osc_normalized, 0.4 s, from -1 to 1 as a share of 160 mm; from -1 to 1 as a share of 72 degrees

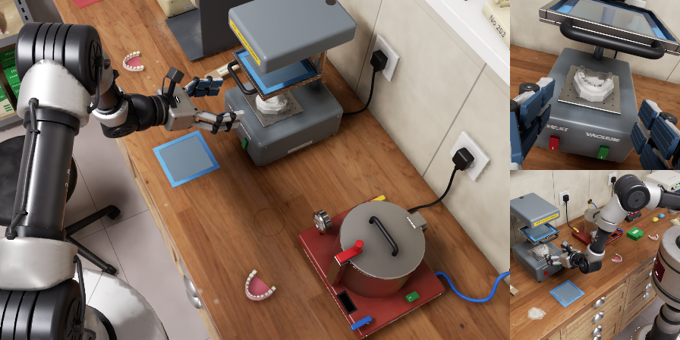R 652 -44 187, 66 -65 -37, -71 -71 0, 91. Camera -80 -309 1166, 51 13 -85, 29 -96 3

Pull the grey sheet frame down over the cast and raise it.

[-0.067, 0.069, 0.097, 0.161, -0.149, -0.098, 0.15]
